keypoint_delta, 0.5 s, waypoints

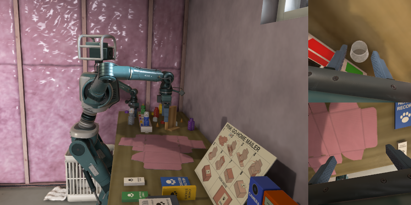R 69 343 1271, 0 100 0, 6 0 -100, 110. L -165 575 2145, 0 100 0, -59 0 81, 54. Base. Camera 1424, 1 21 98, 100 -4 0

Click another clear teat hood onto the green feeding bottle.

R500500500 L499507501516501480489500517 B500500500
